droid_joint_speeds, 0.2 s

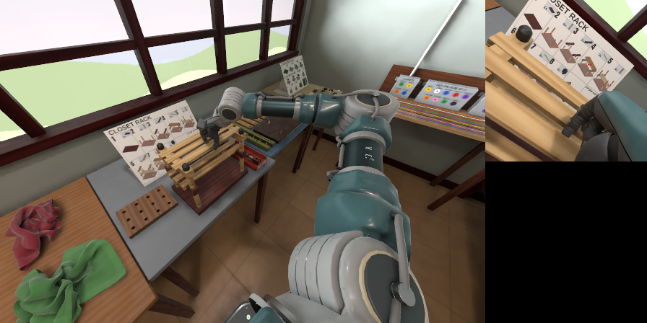R joints 112 72 -113 105 76 -51 32, 570 -309 269, 5 1 -100, 99 12 5, 19, tips 15 24 124, 15 70 125, 7 45 63, -10 43 56, -22 42 51. Torso joints 724. Base. Camera 113 -61 669, 53 -48 -70, -67 -74 0

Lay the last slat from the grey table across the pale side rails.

[0.07, -0.01, 0.06, -0.01, 0.09, -0.11, -0.05, 0.79, 0.000, 0.000, 0.000, 0.000, 0.000, 0.000, 0.000, 0.000, 0.000, 0.000, 0.000, 0.000, 0.000, 0.000, 0.000, 0.000, 0.000, 0.000, 0.00]
